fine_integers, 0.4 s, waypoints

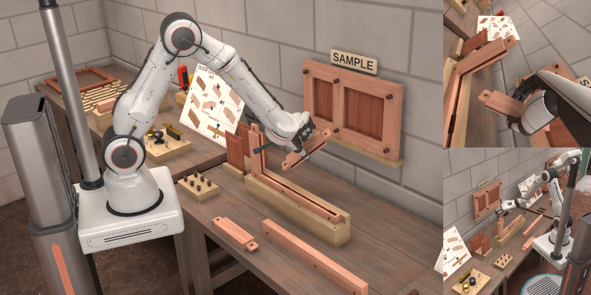R 658 164 213, 50 19 -84, 18 93 31, 44, tips 22 34 177, 34 99 178, 9 98 178, -14 61 79, -31 60 72. Base. Camera 100 -1293 1044, 16 87 -46, 97 -23 -10
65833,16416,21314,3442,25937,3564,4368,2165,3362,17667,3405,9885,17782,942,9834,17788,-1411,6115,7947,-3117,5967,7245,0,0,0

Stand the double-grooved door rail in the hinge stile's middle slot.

61417,13930,24239,-314,22643,3377,2907,2417,6366,16860,3241,8526,17479,811,8404,17286,-1430,6156,7912,-3062,5961,7248,0,7,0
